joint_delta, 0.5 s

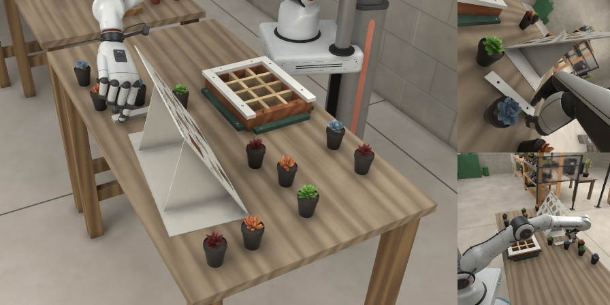R joints -28 56 50 21 71 -123, 695 485 27, 24 9 -97, -35 94 0, 14, tips 21 42 176, 22 92 178, 9 63 91, -14 60 82, -31 58 74. Torso joints 457. Base. Camera 580 1885 914, -11 -79 -60, -99 13 1

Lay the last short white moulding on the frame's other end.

R518433494437619511517t501488500i500510500m499500512r500495509l500498506 B500500500
